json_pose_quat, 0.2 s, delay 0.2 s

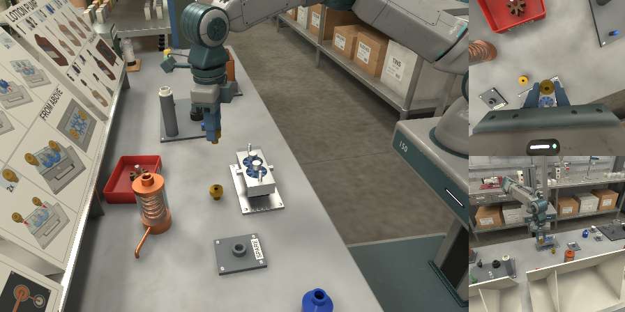R 660 -36 925, 0 -1 -100, -34 -94 1, 29. Base. Camera 681 594 1296, -8 -81 -57, -99 13 -4
{"arm": {"position": [0.660, -0.036, 0.925], "rotation": [0.003, 0.985, -0.174, 0.001], "gripper": 0.029}, "base": [0.000, 0.000, 0.000]}

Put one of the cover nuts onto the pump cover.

{"arm": {"position": [0.627, -0.035, 0.929], "rotation": [0.001, 1.000, -0.026, -0.002], "gripper": 0.000}}
